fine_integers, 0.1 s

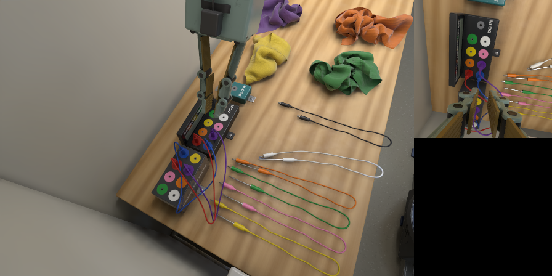R 1021 289 189, 3 40 -92, -100 -3 -4, 20. Base. Camera 825 552 615, 34 -36 -87, -87 -47 -14
102087,28873,18935,-20158,19429,3801,1997,0,0,0

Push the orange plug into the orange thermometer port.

101084,29170,19314,-21285,17546,1039,1998,-2,-13,-1
